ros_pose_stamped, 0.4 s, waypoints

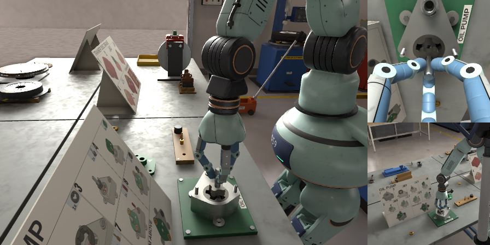R 315 238 109, 0 8 -100, -90 44 4, 8, tips 0 -12 145, 11 6 145, -10 6 145. Base. Camera 416 678 456, -5 -89 -45, -100 4 2
pose: {position: {x: 0.3150, y: 0.2381, z: 0.1095}, orientation: {x: -0.528, y: 0.848, z: 0.035, w: 0.022}}
gripper: {position: 0.0082}
thumb: {thumb_x: 0.0000, thumb_y: -0.0120, thumb_z: 0.1454}
index: {index_x: 0.0107, index_y: 0.0060, index_z: 0.1447}
middle: {middle_x: -0.0103, middle_y: 0.0061, middle_z: 0.1452}
base: {forward: 0.0000, left: 0.0000, turn_left: 0.000}

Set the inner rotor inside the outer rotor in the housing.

pose: {position: {x: 0.3150, y: 0.2349, z: 0.1013}, orientation: {x: -0.530, y: 0.846, z: 0.049, w: 0.032}}
gripper: {position: 0.0000}
thumb: {thumb_x: 0.0000, thumb_y: 0.0010, thumb_z: 0.1384}
index: {index_x: -0.0063, index_y: -0.0020, index_z: 0.1347}
middle: {middle_x: 0.0067, middle_y: -0.0049, middle_z: 0.1342}
base: {forward: 0.0000, left: 0.0001, turn_left: 0.000}
